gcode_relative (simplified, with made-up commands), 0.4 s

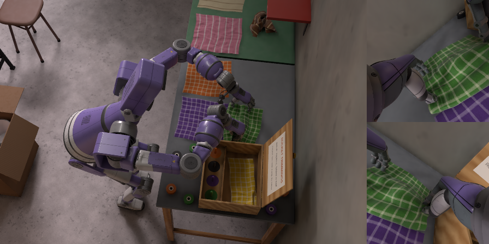R 598 79 839, 0 -1 -100, 99 -10 0, 0, tips 15 32 124, 21 45 124, 4 45 124, -12 47 122. L 616 253 814, 0 0 -100, -99 11 0, 66, tips 15 -6 124, 21 -87 125, 4 -87 125, -13 -88 121. Base. Camera 481 -859 2583, -7 49 -87, 99 14 -1

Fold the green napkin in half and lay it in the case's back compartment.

T2 G91 G1 X0.3 Y-0.1 Z-10.5 A0.0 B0.0 C0.0 S66.1
